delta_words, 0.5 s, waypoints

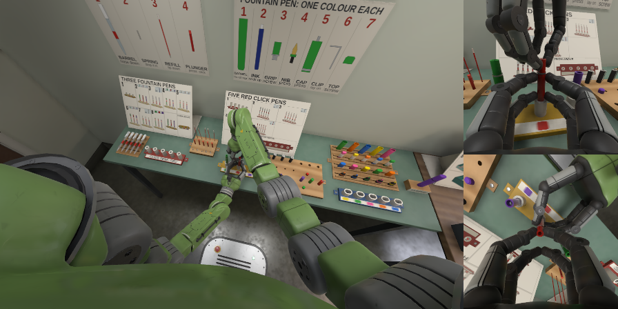R 30 736 443, 0 100 0, -87 0 -49, 6, tips 19 -11 146, 18 10 146, -18 7 144, -18 -5 144. L 36 782 421, 36 2 93, 93 0 -36, 9, tips 19 13 146, 18 -12 146, -18 -12 146, -18 13 146. Base. Camera 837, 0 86 52, 100 0 0

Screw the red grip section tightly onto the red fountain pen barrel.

R right 20 down 1 near 1 cw 65 close 6t500508497i500487494m500492496r500508497 L right 0 close 9t500495498i500507497m500510496r500490496 B500500500
